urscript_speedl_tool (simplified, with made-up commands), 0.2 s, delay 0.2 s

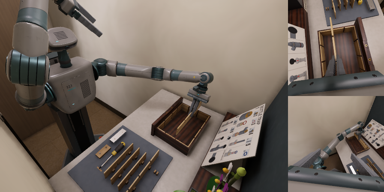R -230 172 777, 54 72 44, 41 24 -88, 128. L 331 690 721, -22 94 -26, -76 0 65, 6. Base. Camera 849, 2 60 80, 100 -3 0

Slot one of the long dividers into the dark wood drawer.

right: speedl(in_tool([0.000, 0.000, 0.000, 0.00, 0.00, 0.00]), a=5)
right: rq_move(0)
left: speedl(in_tool([-0.022, 0.000, 0.070, 0.00, 0.00, 0.00]), a=5)
left: rq_move(255)
set_base([0.000, 0.000, 0.00])
